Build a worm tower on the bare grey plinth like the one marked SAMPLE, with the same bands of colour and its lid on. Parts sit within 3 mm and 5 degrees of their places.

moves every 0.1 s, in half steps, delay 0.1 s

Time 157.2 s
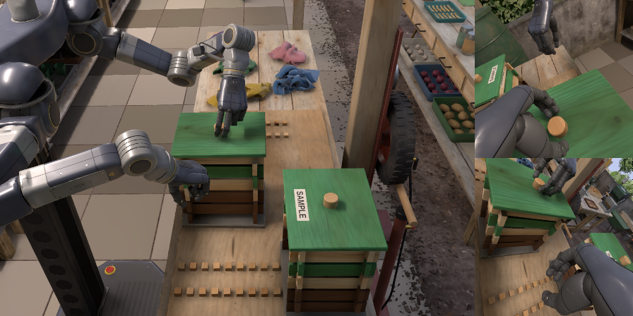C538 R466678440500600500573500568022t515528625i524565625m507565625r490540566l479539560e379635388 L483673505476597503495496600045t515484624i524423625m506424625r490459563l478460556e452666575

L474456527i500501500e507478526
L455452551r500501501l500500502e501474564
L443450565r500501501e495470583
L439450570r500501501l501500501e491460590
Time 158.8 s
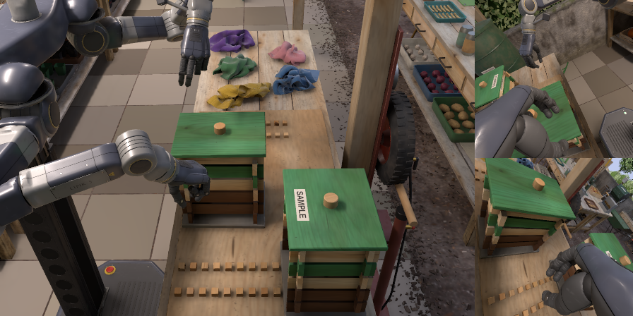C538 R466678440500600500573500568022t515528625i524565625m507565625r490540566l479539560e379635388 L459649531476597502495496600044t515483624i524424625m506424625r490460566l479461559e446645611

hold
hold
hold
hold
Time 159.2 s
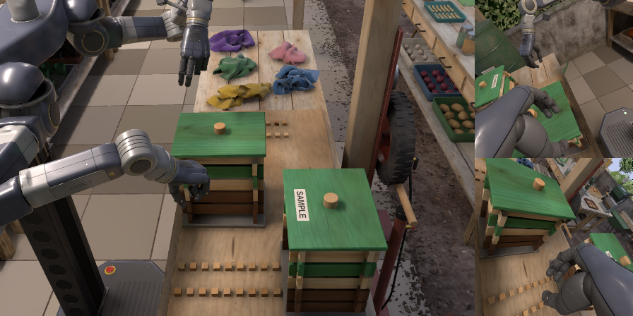C538 R466678440500600500573500568022t515528625i524565625m507565625r490540566l479539560e379635388 L459649531476597502495496600044t515483624i524424625m506424625r490460566l479461559e445645611

hold
hold
hold
hold
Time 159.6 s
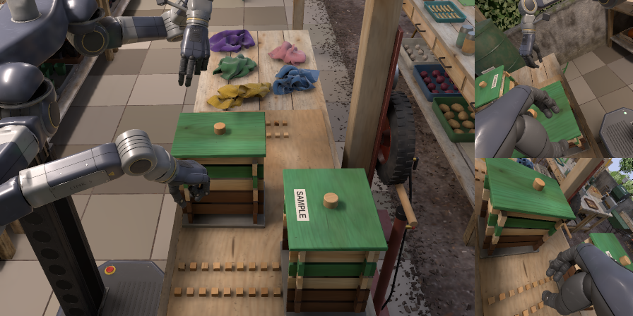C538 R466678440500600500573500568022t515528625i524565625m507565625r490540566l479539560e379635388 L459649531476597502495496600044t515483624i524424625m506424625r490460566l479461559e445645611

done
